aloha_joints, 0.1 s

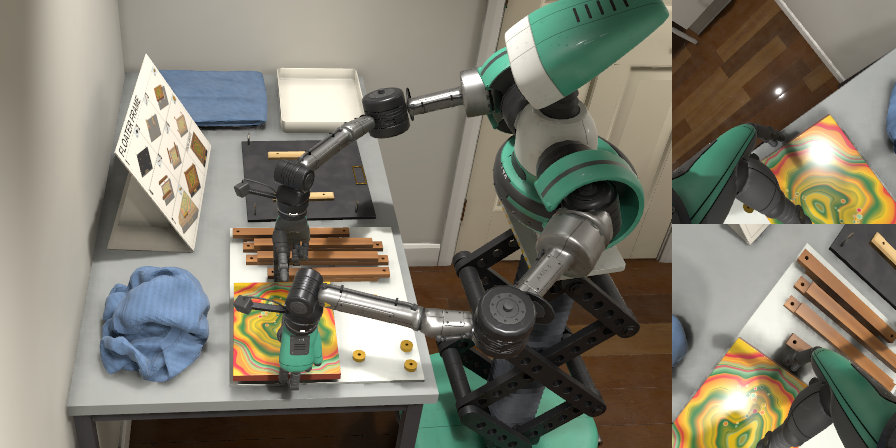R joints 79 11 -73 65 72 -86 144, 578 52 83, 5 71 -70, -3 -70 -71, 96, tips 15 -12 123, 23 106 124, 6 106 125, -10 41 66, -22 39 59. L joints 76 47 -69 72 82 -87 110, 588 256 87, -1 -71 -71, -3 -71 71, 96, tips 15 12 123, 24 -106 124, 6 -106 125, -10 -40 67, -21 -39 59. Torso joints 236. Base. Camera 728 1358 1300, -15 -76 -63, -99 13 7
[1.332, 0.825, -1.196, 1.257, 1.431, -1.518, 1.928, 1.00, 0.015, 0.012, 0.123, 0.024, -0.106, 0.124, 0.006, -0.106, 0.125, -0.010, -0.040, 0.067, -0.021, -0.039, 0.059, 1.377, 0.193, -1.283, 1.140, 1.258, -1.504, 2.521, 1.00, 0.015, -0.012, 0.123, 0.023, 0.106, 0.124, 0.006, 0.106, 0.125, -0.010, 0.041, 0.066, -0.022, 0.039, 0.059, 0.236, 0.000, 0.000, 0.000]

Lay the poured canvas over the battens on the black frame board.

[1.327, 0.820, -1.197, 1.255, 1.427, -1.512, 1.931, 1.00, 0.015, 0.012, 0.123, 0.024, -0.106, 0.124, 0.005, -0.106, 0.125, -0.010, -0.040, 0.067, -0.021, -0.039, 0.060, 1.376, 0.194, -1.283, 1.143, 1.257, -1.504, 2.523, 1.00, 0.016, -0.012, 0.123, 0.023, 0.105, 0.124, 0.006, 0.106, 0.125, -0.010, 0.041, 0.066, -0.021, 0.039, 0.059, 0.236, 0.000, 0.000, 0.000]
